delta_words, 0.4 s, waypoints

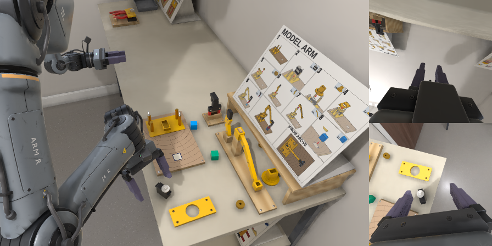R -84 689 435, 35 87 -35, -70 0 -71, 94. L -268 682 1081, 98 0 20, -20 1 98, 29. Base. Camera 793, 0 71 70, 100 -1 0

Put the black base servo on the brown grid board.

R away 1 tipaway 0 L away 1 tipaway 0 B510485548
